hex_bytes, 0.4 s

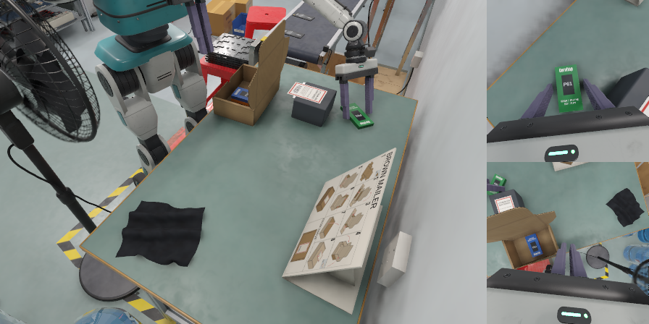R -99 400 755, 18 95 -24, -81 0 -59, 9. L 389 651 791, 16 87 -47, -94 -1 -33, 78. Base. Camera 1390, 0 75 66, 100 0 0

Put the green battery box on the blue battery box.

800800800800800800EC77FB80180D7F98027FF69F800800800
